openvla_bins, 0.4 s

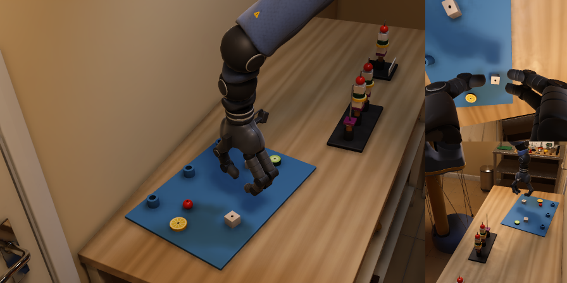R 73 93 1218, 8 80 59, 68 39 -63, 38, tips 0 -31 159, 15 30 160, -15 29 160. Base. Camera 897, -8 -81 -58

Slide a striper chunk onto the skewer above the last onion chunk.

108 163 127 127 131 128 63 128 128 128 128 128 128 128 128 128 128 128 128
